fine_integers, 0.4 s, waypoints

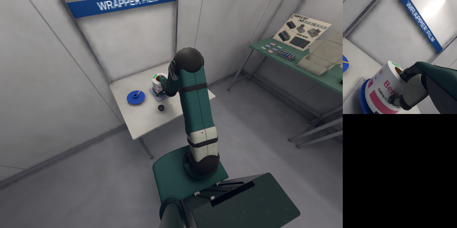R 698 -27 138, 49 -3 -87, 87 -6 49, 34, tips 16 20 124, 21 69 125, 5 70 126. Base. Camera 9 149 782, 52 -19 -83, -34 -94 0
69821,-2673,13826,19872,18613,4905,3428,1649,2031,12446,2093,6929,12482,490,6990,12566,0,0,0

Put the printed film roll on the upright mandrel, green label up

69642,-2693,13435,19707,18467,5120,1927,2086,6328,10651,2073,4767,11752,434,5564,11932,18,0,1
